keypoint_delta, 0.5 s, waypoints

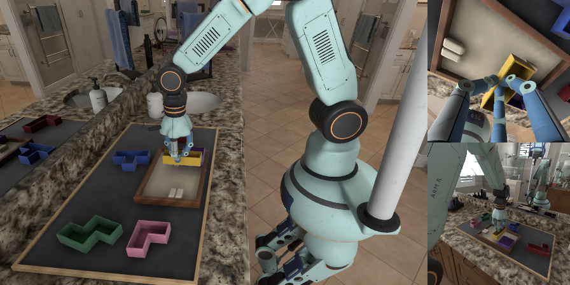R -101 435 610, 0 100 0, 8 0 100, 0, tips 0 -8 146, 5 4 146, -5 4 146. Base. Camera 1421, 1 53 85, 100 -2 0

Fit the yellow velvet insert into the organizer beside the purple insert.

R500538503497500461505499543t500529479i468480466m534479466 B500500500
